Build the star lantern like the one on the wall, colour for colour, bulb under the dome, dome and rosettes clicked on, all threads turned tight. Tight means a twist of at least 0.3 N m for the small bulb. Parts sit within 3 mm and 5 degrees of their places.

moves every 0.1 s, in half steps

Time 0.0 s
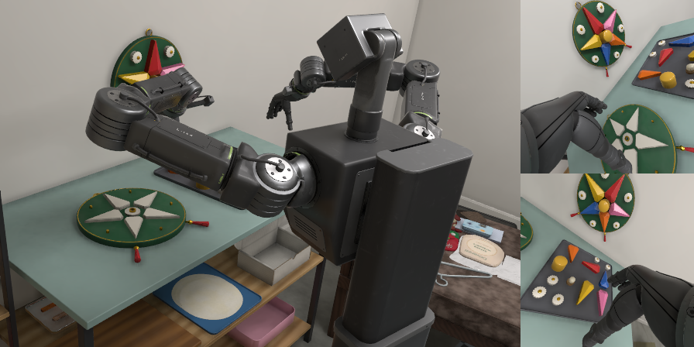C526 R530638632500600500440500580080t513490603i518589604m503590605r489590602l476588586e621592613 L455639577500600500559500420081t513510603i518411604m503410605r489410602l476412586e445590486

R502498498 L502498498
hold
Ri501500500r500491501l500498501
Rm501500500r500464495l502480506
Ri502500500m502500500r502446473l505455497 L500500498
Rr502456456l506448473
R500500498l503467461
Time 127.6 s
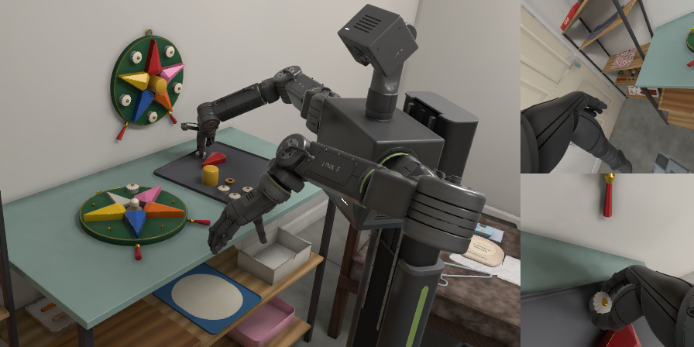C526 R469698693500600500488500599031t513516605i520560605m505560605r492534555l482533550e538618660 L506638467500600500595500530081t513510603i518411604m503410605r489410602l476412586e576585414

Rt503535487i498484495m499484493
Ri498484495
Rt503533488i498482495m500483494r500500498l500500498
Rr500500498
Rr500500498l500500498
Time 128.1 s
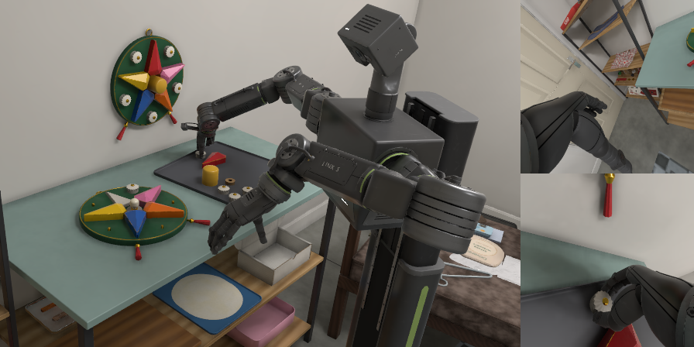C526 R469698693500600500488500599029t512517604i521559605m505559605r492534551l482533546e538618660 L506638467500600500595500530081t513510603i518411604m503410605r489410602l476412586e576585414

hold
Rt504534487i497483495m499483493r500500498l500501498
hold
R502498498502498500500
R502494498r500501498l500501498
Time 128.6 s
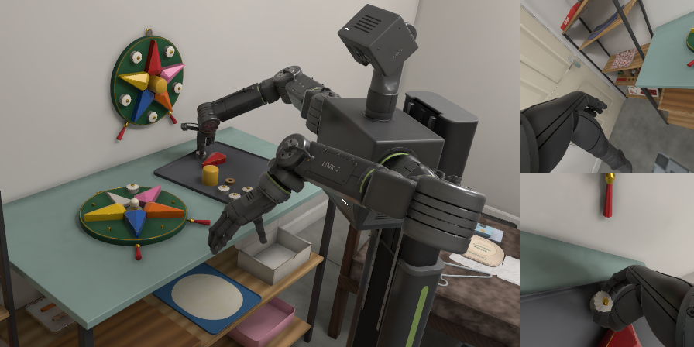C526 R469698693500600500488500599029t512517604i520560605m505559605r492534549l482534544e538618660 L506638467500600500595500530081t513510603i518411604m503410605r489410602l476412586e576585414

R502480498500500500500
R502460496
R501434486500494500500
R497416468500480500500r499501499
R491418431500454500500
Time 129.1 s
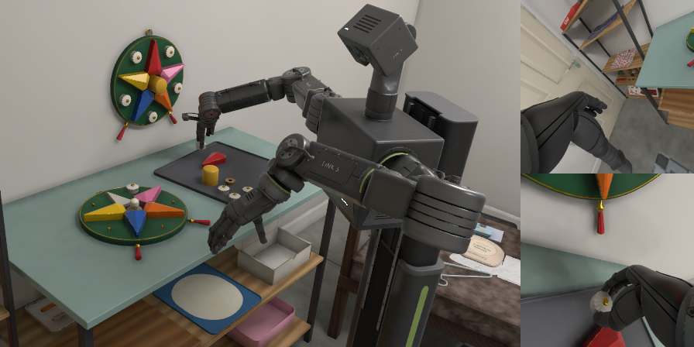C526 R468686690500600500481500598029t512517604i520560605m505559605r491535547l482535543e544617661 L506638467500600500595500530081t513510603i518411604m503410605r489410602l476412586e576585414

R485434394500430500500
R480458365500414500500
R477480353500406500500e532504501
R478492349500402500500
R478498349498400500500
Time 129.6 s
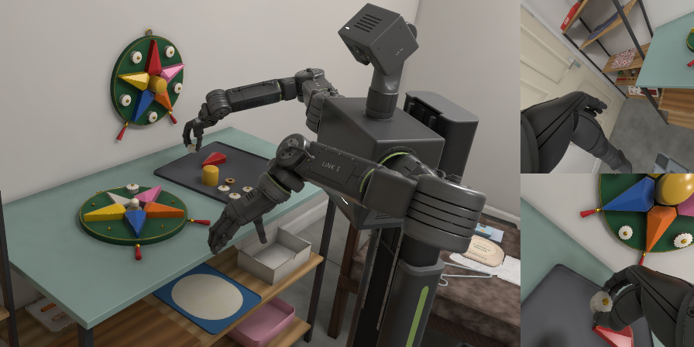C526 R464679660500600501424500565029t512517604i520560605m505559605r491535547l482535543e553617662 L506638467500600500595500530081t513510603i518411604m503410605r489410602l476412586e575585414

R478498347498400500500
R478500347498400500500
R478500347498402502500e466496498
R478500349498402500500e450500495
R478502349498402500500
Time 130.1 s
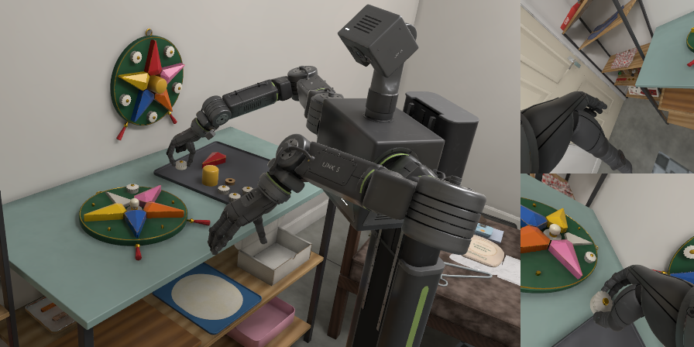C526 R458679627500600501400500495029t512517604i520560605m505559605r491535547l482535543e548616661 L506638467500600500595500530081t513510603i518411604m503410605r489410602l476412586e575585414

R478506351498402500500
R480518363498410500500
R482530381496424502500
R490540421496450502500
R496544457498474500500
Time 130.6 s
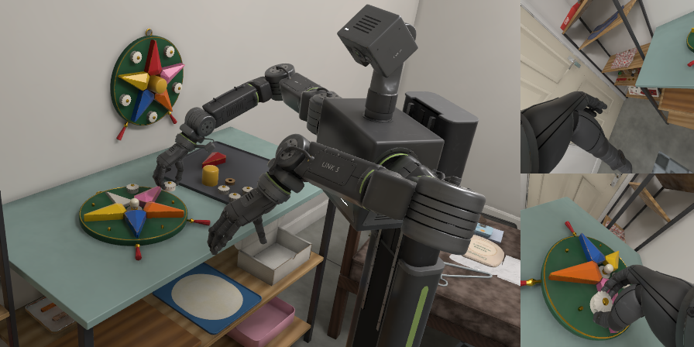C526 R454685602500600500418500442029t512517604i520560605m505559605r491535547l482535543e531616657 L506639467500600500595500530081t513510603i518411604m503410605r489410602l476412586e576585414

R501532486
R502516496
hold
hold
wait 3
R506502499
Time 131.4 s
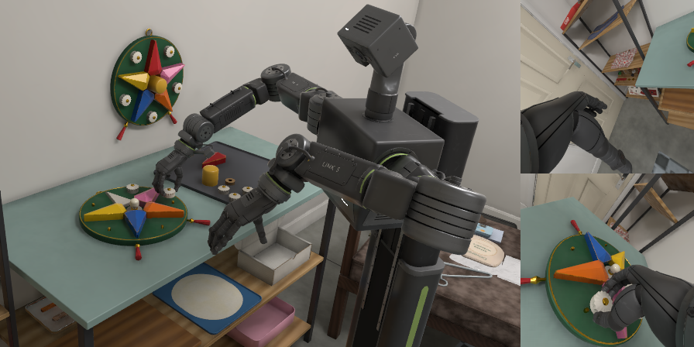C526 R454688601500600500420500440029t512517604i520560605m505559605r491535547l482535543e528616656 L506638467500600500595500530081t513510603i518411604m503410605r489410602l476412586e576585414

R510504499
R516508498
R516510498
R514512497
R512514499
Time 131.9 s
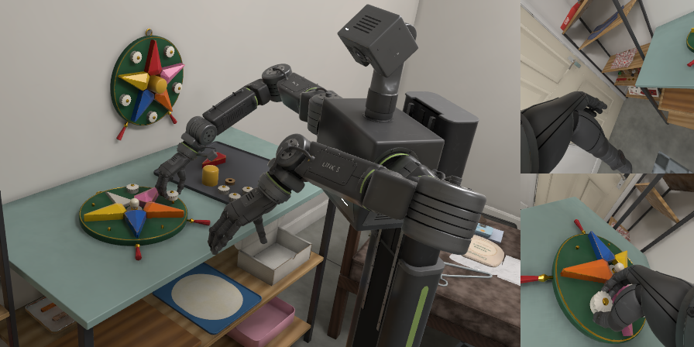C526 R457690601500600500420500440029t512517604i520560605m505559605r491535547l482535543e529616657 L506638467500600500595500530081t513510603i518411604m503410605r489410602l476412586e576585414

R508516499
R506518501
R504516500
R502512500
R502510498
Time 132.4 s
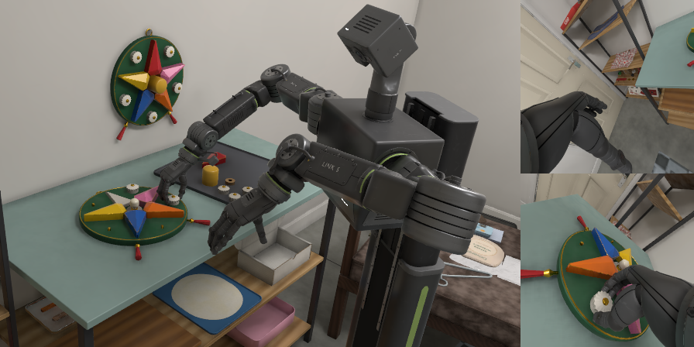C526 R458694601500600500420500441029t512517604i520560605m505559605r491535547l482535543e528617656 L506638467500600500595500530081t513510603i518411604m503410605r489410602l476412586e576585414

R502508498
R502510498
R502512498
hold
hold
R504504500
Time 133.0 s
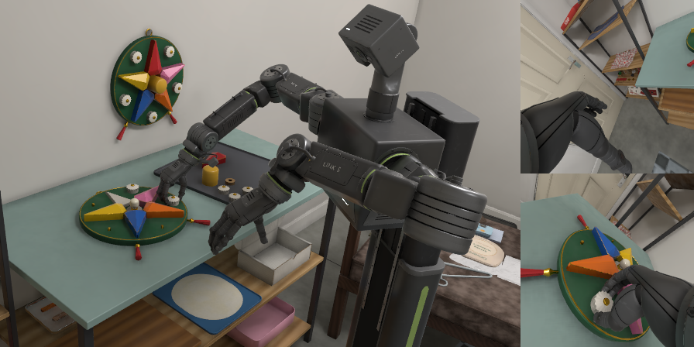C526 R457695601500600500420500441029t511517604i520559605m505559605r491535547l482535543e527617656 L506638467500600500595500530081t513510603i518411604m503410605r489410602l476412586e575585414

R504498500
hold
R504498498
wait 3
Rt502518496i499491498m500491498
Rt501500500i500499500m500499500
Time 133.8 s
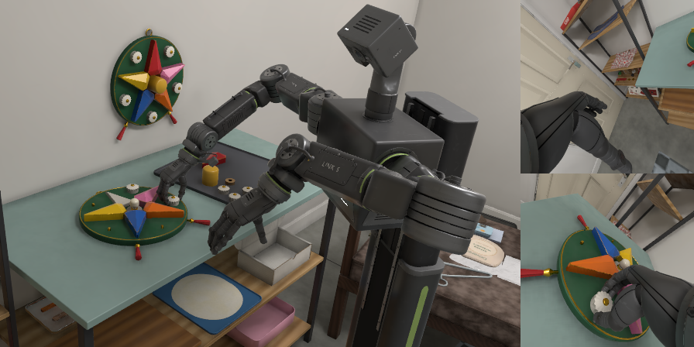C526 R457694601500600500420500441030t511517604i520560605m504560606r491535547l482535543e528617656 L506638467500600500595500530081t513510603i518411604m503410605r489410602l476412586e576585414

R502498498500498500500t500499500i500501500m500501500
Rt500499500i500501500m500501500
Rt500499500i500502500m500502500
R502496498t500498500i500503500m500502500
R504480500t501492499i500508499m500509499r500500502l500499503
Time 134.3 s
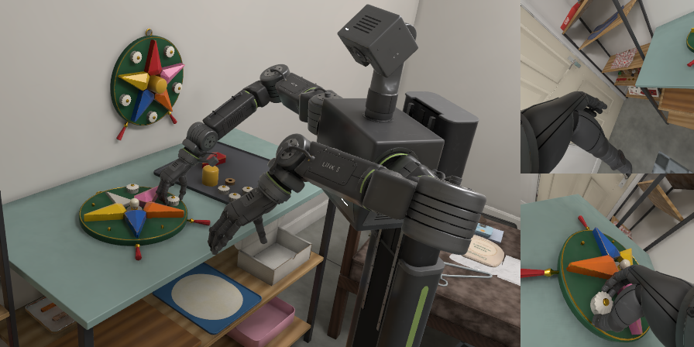C526 R458694601500600500420500440037t511514604i520563606m504563606r491535547l482535543e528617656 L506638467500600500595500530081t513510603i518411604m503410605r489410602l476412586e576585414

R508458503500496502500t501494500i500506500m501507500r500499503
R529438515500484502500t501497500m501504500r500499506l501498505
R557430532500470500500l500500503
R593442554500452498500l500500502e612498526
R621462571500436498500t500501500r500500502l500500501e624508521
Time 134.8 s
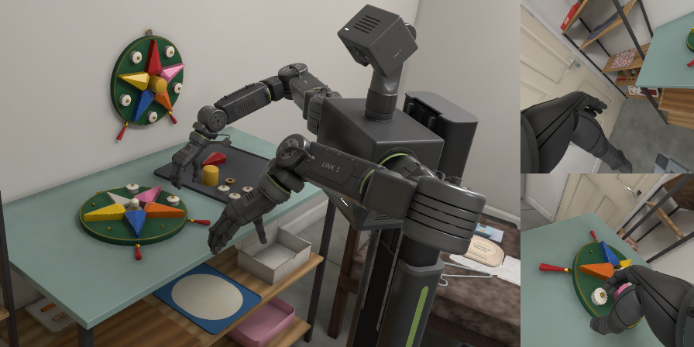C526 R469682608500600501434501425047t512509604i520569606m505568606r491534553l481534548e541615660 L506638467500600500595500530081t513510603i518411604m503410605r489410602l476412586e576585414

R639482577498426500500l500500501e631510514
R642492579498422500500r500500502e620512503
R642498579498420500500l501500501e609510495
R640504579498422498500
R631518574498428498500r500499501e567482491
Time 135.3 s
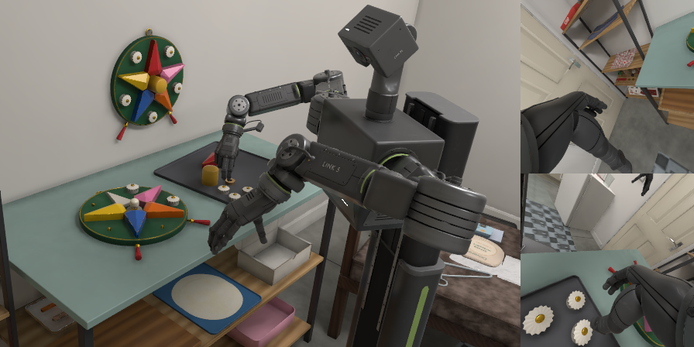C526 R499681626499600500487500401046t512510604i520569606m505568606r491534555l482533549e568617661 L506638467500600500595500530081t513510603i518411604m503410605r489410602l476412586e576585414

R616530567500438498500l500500501e539460494 Le500498500
R580542545500456498500e508464499
R544546525l500499501
R517534510500490498500
hold
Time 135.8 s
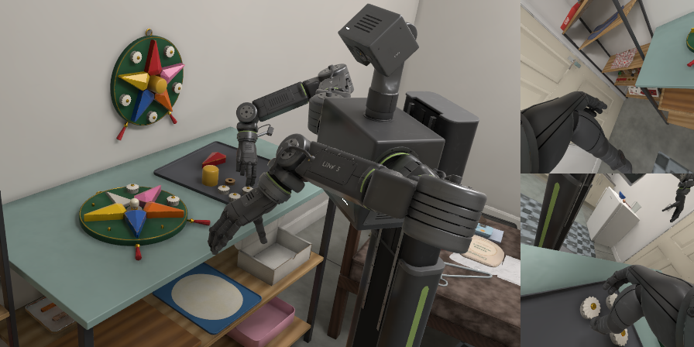C526 R512689633499600499512499401046t512510604i520569606m505568606r491533556l482533550e572612661 L506638467500600500595500530081t513510603i518411604m503410605r489410602l476412586e575585414

R504504500
hold
hold
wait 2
R500514498
R500530498502502498500t500503500i500497500m500497500
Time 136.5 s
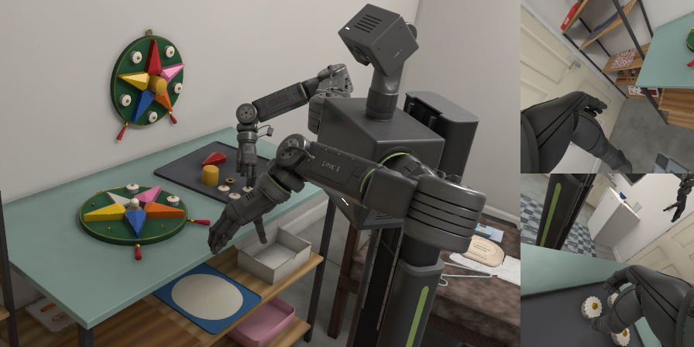C526 R512690633499600499512500401046t512510604i520569606m505568606r491533556l482532550e572612661 L506638467500600500595500530081t513510603i518411604m503410605r489410602l476412586e575585414

R502542498t500505500i500495500m500495500
R502540498t500505500m500494500
R502526498t500505500i500495500m500494500
R502512498500498502500t500504500i500494500m500494500
R502502500t500504500i500494500m500494500
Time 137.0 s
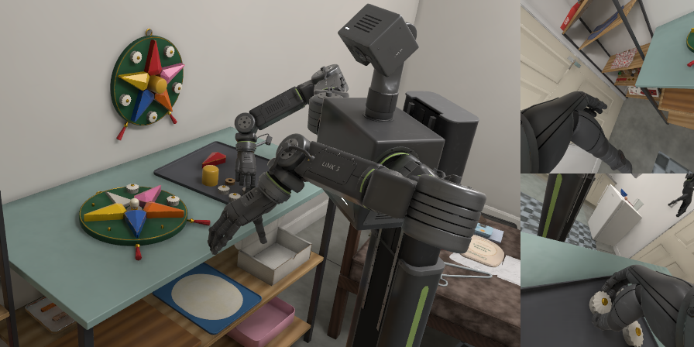C526 R512698633500600500512500401034t513515604i520562606m505561606r491533556l482532550e568614661 L506638467500600500595500530081t513510603i518411604m503410605r489410602l476412586e575585414

Rt500499500i500497500m500500499
Rt501513498i499494499m500494498r500501498l501500499
Rt502526493i499489497m499489496r500500497l501500498
Rt504535488i498484495m499484494
R502496498r500500497l501500498
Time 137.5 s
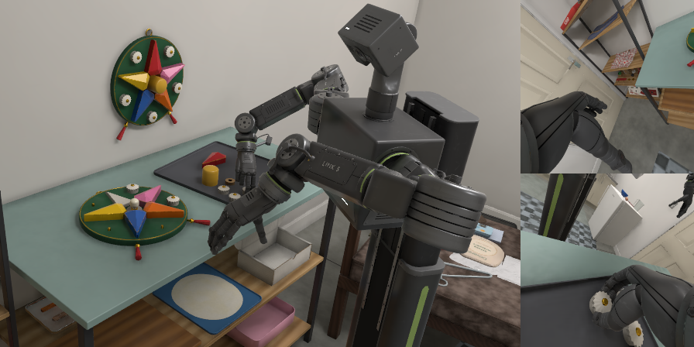C526 R512698633500600500512500401030t513517604i520560606m505559605r491533554l482533549e568614661 L506638467500600500595500530081t513510603i518411604m503410605r489410602l476412586e575585414

R502478498t504534487i498482494m500482493l501500498
R500456496500502500500t503534487r500500498
R490428485500504500500r500500498l500500498
R474412465500508500500
R445420434500514500500r500500498l500500498
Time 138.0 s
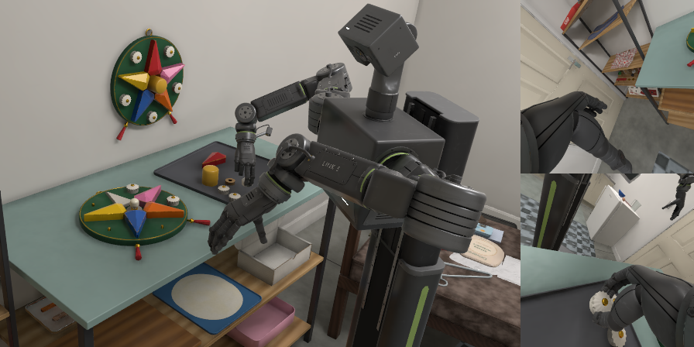C526 R510687631500600500510500400029t512517604i521559605m505559605r492533551l482533546e571611661 L506638467500600500595500530081t513510603i518411604m503410605r489410602l476412586e575585414

R418440405500520500500e439506508
R400466385498526500500t504534487r500501498l500501498e407514508
R394484378498528500500
R393494374498528500500
R393498374500528502500
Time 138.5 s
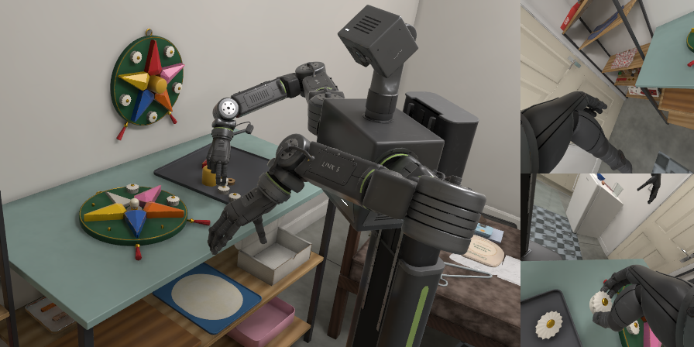C526 R489679607501600501492501400029t512517604i521559605m505559605r492534548l482534544e551613662 L506638467500600500595500530081t513510603i518411604m503410605r489410602l476412586e576585414

R393498372500528502500r500501499l500501499
R395500372498528504500
R393500372498528504500
R395504374498528504500e366514436
R402514383498526502500e375510426
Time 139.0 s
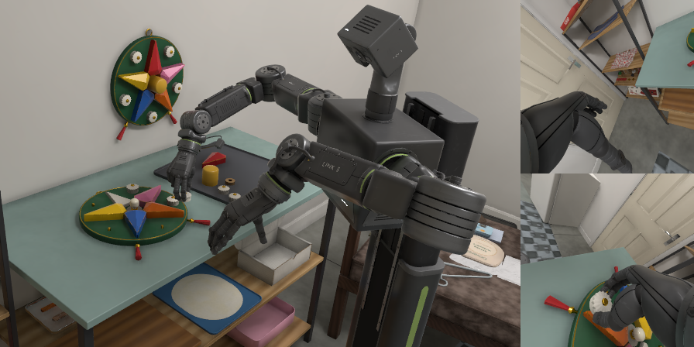C526 R465680579501600501471501404029t512517604i521559605m505559605r492535548l482535543e520616652 L506638467500600500595500530081t513510603i518411604m503410605r489410602l476412586e576585414

R416528399500522502500t505534487r500501499l500501500e395514427
R443540432500516502500e426514442
R470546463e460520464
R491534487e482514482
Re493504493
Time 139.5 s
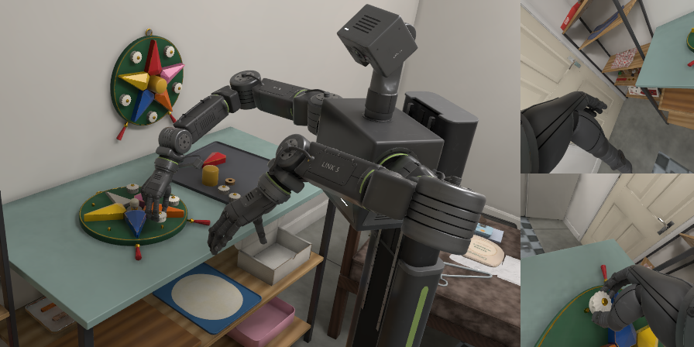C526 R453687565501600500461501408029t514517605i521559605m505559605r492536547l481535543e505620641 L506638467500600500595500530081t513510603i518411604m503410605r489410602l476412586e576585414

R502506500
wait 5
Rt503535487m499484494
hold
R502498502
hold
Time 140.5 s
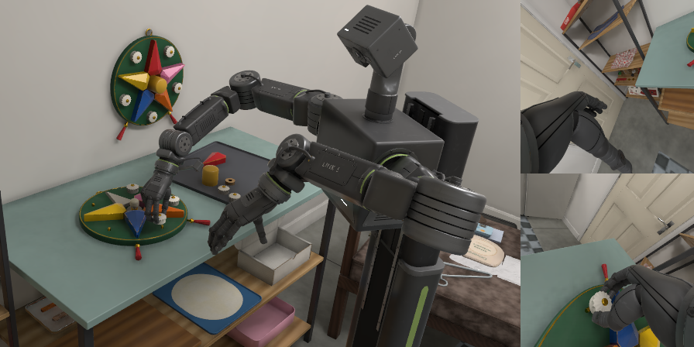C526 R453688565500600500461500408029t513517605i521559605m505559605r492536547l481535543e505619641 L506638467500600500595500530081t513510603i518411604m503410605r489410602l476412586e576585414

hold
hold
R506504503
R510508505
R511514507
R511516507
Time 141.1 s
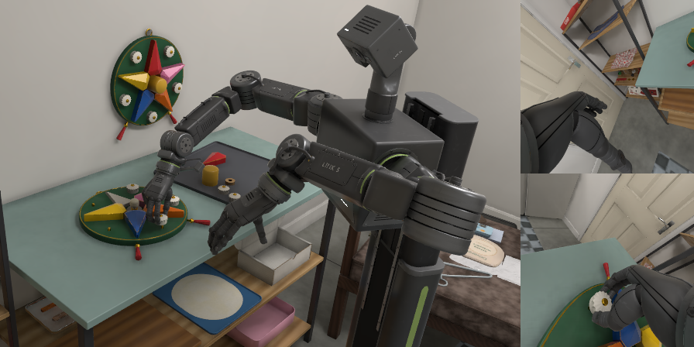C526 R454690566501600500461500408029t513517605i521559605m505559605r492536547l481535543e506620642 L506638467500600500595500530081t513510603i518411604m503410605r489410602l476412586e576585414

R510518505
R508518503
R504518500
R502516500
R502516500
